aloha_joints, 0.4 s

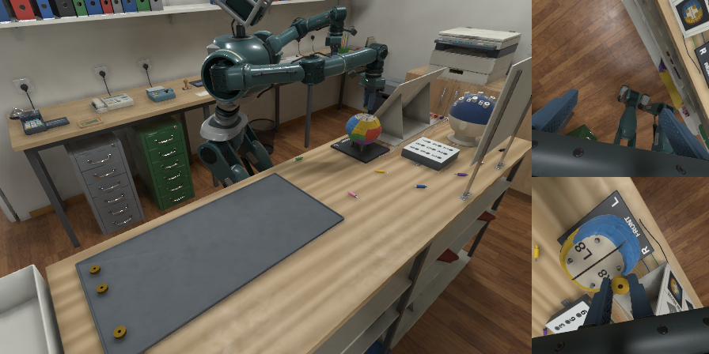R joints 95 -7 -89 44 -87 94 -163, 557 51 185, 1 0 -100, -56 83 0, 22. L joints 121 72 -97 114 -71 107 -125, 368 331 284, 0 0 -100, 19 -98 0, 110. Torso joints 365. Base. Camera 530 -1222 642, -26 79 -56, 95 31 -2
[2.116, 1.252, -1.686, 1.988, -1.246, 1.865, -2.177, 1.00, 1.666, -0.127, -1.549, 0.766, -1.518, 1.643, -2.839, 0.20, 0.365, 0.000, 0.000, 0.000]

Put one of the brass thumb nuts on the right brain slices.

[2.115, 1.252, -1.686, 1.988, -1.246, 1.865, -2.177, 1.00, 1.657, -0.079, -1.550, 0.861, -1.518, 1.636, -2.792, 0.00, 0.365, 0.000, 0.000, 0.000]
